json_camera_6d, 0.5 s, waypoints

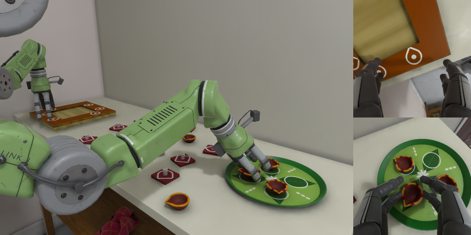R 204 131 651, 58 69 43, 33 28 -90, 33, tips 18 -25 147, 18 24 146, -18 27 147, -18 -27 147. L -563 -28 1068, 3 94 34, 34 31 -89, 126, tips 18 74 147, 18 -74 147, -18 -74 147, -18 74 147. Base. Camera 360, -1 -95 -31
{"right": {"position": [0.204, 0.131, 0.651], "rotation": [0.741, -0.669, 0.063, 0.332, 0.284, -0.900], "gripper": 0.033, "thumb": [0.018, -0.025, 0.147], "index": [0.018, 0.024, 0.146], "middle": [-0.018, 0.027, 0.147], "ring": [-0.018, -0.027, 0.147]}, "left": {"position": [-0.563, -0.028, 1.068], "rotation": [0.938, -0.148, 0.313, 0.345, 0.311, -0.886], "gripper": 0.126, "thumb": [0.018, 0.074, 0.147], "index": [0.018, -0.074, 0.147], "middle": [-0.018, -0.074, 0.147], "ring": [-0.018, 0.074, 0.147]}, "base": [0.000, 0.000, 0.000]}

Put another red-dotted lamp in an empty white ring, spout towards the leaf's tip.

{"right": {"position": [0.204, 0.131, 0.651], "rotation": [0.741, -0.668, 0.064, 0.331, 0.282, -0.901], "gripper": 0.068, "thumb": [0.018, -0.043, 0.147], "index": [0.018, 0.043, 0.147], "middle": [-0.018, 0.029, 0.144], "ring": [-0.018, -0.029, 0.145]}, "left": {"position": [-0.563, -0.028, 1.069], "rotation": [0.938, -0.148, 0.313, 0.344, 0.310, -0.886], "gripper": 0.126, "thumb": [0.018, 0.074, 0.147], "index": [0.018, -0.074, 0.147], "middle": [-0.018, -0.074, 0.147], "ring": [-0.018, 0.074, 0.147]}, "base": [0.000, 0.000, 0.000]}
